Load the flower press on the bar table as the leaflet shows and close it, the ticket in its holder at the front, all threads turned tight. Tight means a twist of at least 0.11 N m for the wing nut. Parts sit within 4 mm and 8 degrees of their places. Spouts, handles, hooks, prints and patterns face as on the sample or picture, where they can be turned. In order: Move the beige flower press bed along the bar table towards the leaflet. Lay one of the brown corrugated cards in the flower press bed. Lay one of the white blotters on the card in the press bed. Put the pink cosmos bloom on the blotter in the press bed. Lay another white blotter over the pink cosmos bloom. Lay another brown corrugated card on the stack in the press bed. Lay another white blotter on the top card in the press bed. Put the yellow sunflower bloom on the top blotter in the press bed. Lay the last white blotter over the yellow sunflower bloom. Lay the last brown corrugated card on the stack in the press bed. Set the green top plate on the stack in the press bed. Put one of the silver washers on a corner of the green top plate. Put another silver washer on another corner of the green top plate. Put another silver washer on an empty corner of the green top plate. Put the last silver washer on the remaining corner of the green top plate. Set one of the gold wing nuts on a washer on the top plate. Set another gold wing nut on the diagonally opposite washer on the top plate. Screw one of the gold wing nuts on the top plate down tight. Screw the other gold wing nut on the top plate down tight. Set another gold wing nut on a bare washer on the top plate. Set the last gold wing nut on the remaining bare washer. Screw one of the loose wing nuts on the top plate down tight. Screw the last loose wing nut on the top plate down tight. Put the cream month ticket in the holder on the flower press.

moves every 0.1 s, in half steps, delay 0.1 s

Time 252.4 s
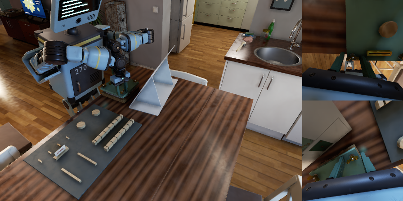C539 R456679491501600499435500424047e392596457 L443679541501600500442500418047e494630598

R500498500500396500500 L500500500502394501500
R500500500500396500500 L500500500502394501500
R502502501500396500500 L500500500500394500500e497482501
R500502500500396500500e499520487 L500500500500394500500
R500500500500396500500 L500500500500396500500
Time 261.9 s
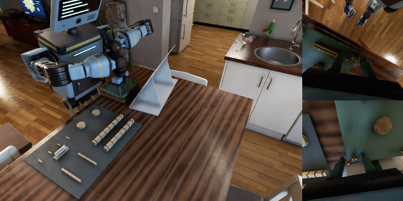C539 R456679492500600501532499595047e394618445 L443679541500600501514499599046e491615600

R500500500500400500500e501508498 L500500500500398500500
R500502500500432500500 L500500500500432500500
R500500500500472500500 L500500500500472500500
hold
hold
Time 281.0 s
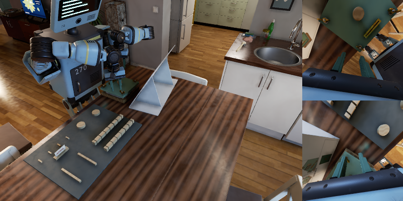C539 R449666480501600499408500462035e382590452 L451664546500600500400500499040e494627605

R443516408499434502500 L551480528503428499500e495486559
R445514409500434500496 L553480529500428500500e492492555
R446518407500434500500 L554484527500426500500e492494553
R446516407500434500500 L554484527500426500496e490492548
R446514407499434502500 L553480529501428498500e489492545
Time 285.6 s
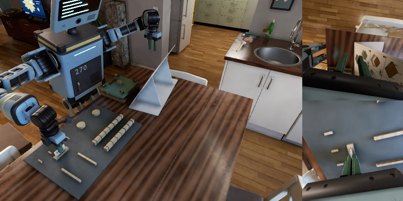C539 R395687390500600499587500450002e325626424 L503646574500600501581501442031e485620642

R503430512
R510438533
R519460558
R526478583
R530488598e506484502
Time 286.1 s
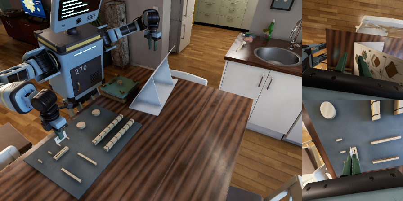C539 R398672400500600499587500450002e324622424 L503646575500600501581501442031e485620642

R532494603e510482502
R531494605e519482502 L500500500
R531494605e526484500
R532494603e534478502
R532496603e540476502
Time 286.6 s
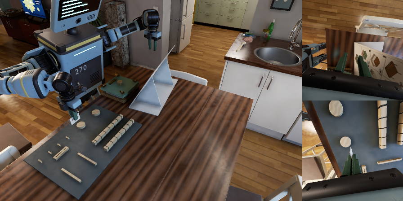C539 R407670428500600499587499450002e328617425 L503646574500600501581501442031e485620642

R532492603e548472505
R531494605503498499500e553472508
R533494606e560466513
R531494605
R532492603500500500500
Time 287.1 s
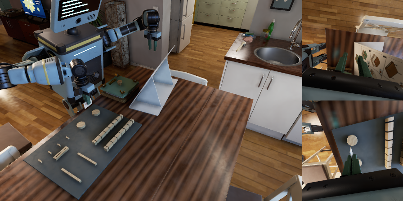C539 R416669457501600500587499451002e342609427 L503645574500600501581501442031e485620642

R532494603
R532494603e579466534
R532494603e580466541
R531492605e581466550
R531492605
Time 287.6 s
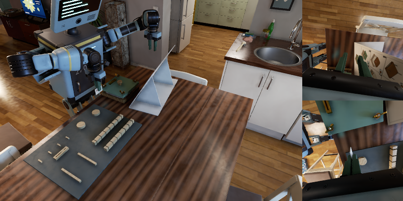C539 R425667486500600499587499451002e364600435 L503646574500600501581501442031e485620642

R534494604
R532496603
R533496601e570482569
R528504592e563490566
R523516579e554498558
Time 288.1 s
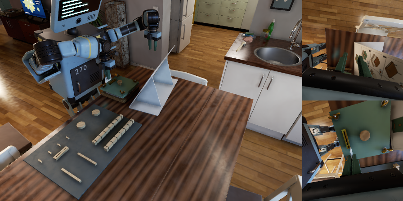C539 R434666515501600500587499451002e386594452 L503646574500600501581501442031e485620642

R514526548e536504537
R507526520
R502516505
R500506500500498500500
hold
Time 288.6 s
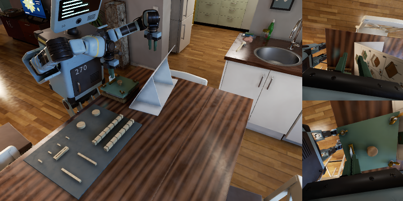C539 R436671524501600500587499451002e395594462 L503646574500600501581501442031e485620642

hold
hold
R501502498
R501506498503500499500
R500508500
R500508500
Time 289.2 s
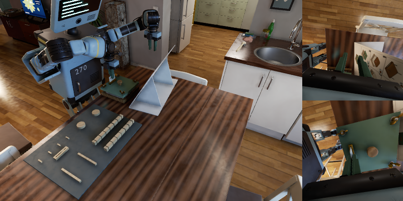C539 R437672524501600501587500451002e395595461 L503646575500600501581501442031e485620642

R500508500
R500508500501500503500
R500508500502500505500
R500506500504500506500
R502506501504500506500
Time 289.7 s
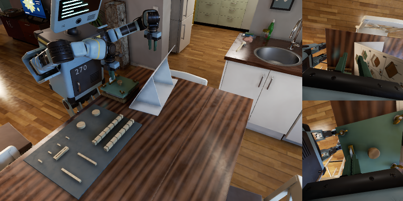C539 R437674524498600502587502451002e396597461 L503646575500600501581501442031e485620642

R502506501501500503514
R500504500
R500502500500500500500
hold
hold
hold
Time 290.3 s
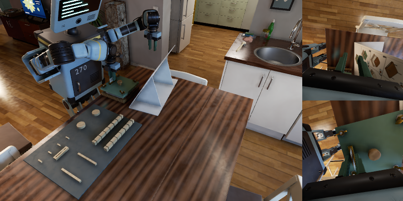C539 R437675524496600503587505451016e397599460 L503646574500600501581501442031e485620642

R500488500
R500472500
R499452497
R497438488500500500503
R491444466
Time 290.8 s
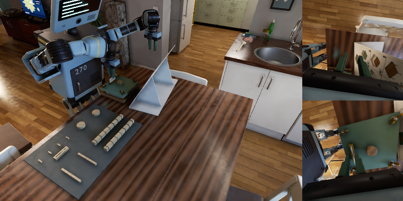C539 R437668524497600503587505451017e395596460 L503646575500600501581501442031e485620642

R485460444500500500504
R478476423e443494450
R474484408500500500504
R472486403
R474488404499500502505
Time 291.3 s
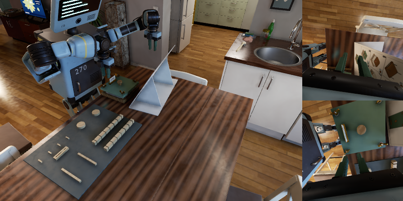C539 R431659504497600504587504451027e381594448 L503646574500600501581501442031e485620642

R474488404
R474488404500500500504e427516456
R474486404e431516464
R474486404500500500503e432520466
R475488411e442522473
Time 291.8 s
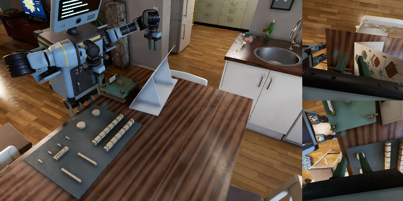C539 R424655477497600504587505451039e362599435 L503645575500600501581501442031e485620642

R479490421e450516481
R485490444e467508490
R491496466
R496498483497500501500
R500498496
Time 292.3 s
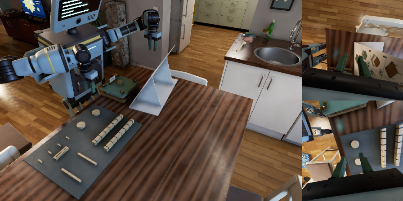C539 R419653461497600504587505451039e350604430 L503646574500600501581501442031e485620642

hold
hold
hold
hold
hold
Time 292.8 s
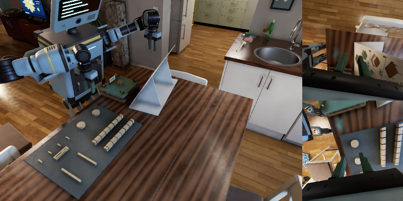C539 R419653461496600503587505451039e350604430 L503646574500600501581501442031e485620642

hold
hold
hold
hold
hold
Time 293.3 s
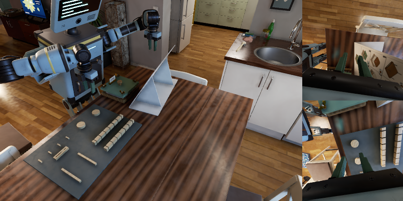C539 R419653461496600503587505451039e350603430 L503646574500600501581501442031e485620642

done
